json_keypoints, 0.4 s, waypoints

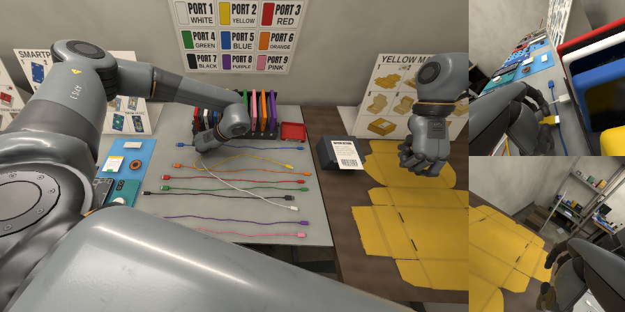R 485 -345 166, 3 -9 -100, -98 -21 -1, 13, tips 17 26 108, 26 67 109, 6 44 75, -13 40 67. L 456 249 12, 18 12 -98, 51 -86 -2, 3, tips 16 -32 108, 25 -58 110, 6 -45 63, -14 -43 56. Base. Head 18 58. Camera 116 22 572, 51 17 -84, 31 -95 0
{"right": {"points": [481.4, -335.1, 285.1, 500.9, -342.0, 165.8, 468.7, -348.8, 165.4], "thumb": [17.4, 26.0, 107.6], "index": [25.8, 66.8, 109.3], "middle": [5.6, 44.0, 75.1], "ring": [-13.1, 40.2, 66.9]}, "left": {"points": [434.8, 234.0, 129.1, 462.0, 238.8, 11.7, 450.0, 258.9, 12.1], "thumb": [15.6, -31.8, 107.7], "index": [24.9, -58.1, 109.8], "middle": [5.6, -45.2, 63.0], "ring": [-13.6, -42.6, 56.0]}, "base": [0.0, 0.0, 0.000], "head": [0.318, 1.005]}

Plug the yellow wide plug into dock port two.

{"right": {"points": [481.4, -335.0, 285.3, 501.0, -341.8, 166.0, 468.7, -348.6, 165.6], "thumb": [17.3, 26.2, 107.3], "index": [25.7, 67.2, 109.1], "middle": [5.6, 44.0, 75.4], "ring": [-13.1, 40.2, 67.4]}, "left": {"points": [442.8, 236.0, 129.9, 468.9, 242.9, 12.6, 458.2, 259.8, 12.9], "thumb": [17.8, -41.8, 103.6], "index": [23.9, -48.2, 104.5], "middle": [5.6, -44.7, 63.3], "ring": [-13.3, -41.9, 56.5]}, "base": [0.1, 0.0, -0.001], "head": [0.319, 1.005]}
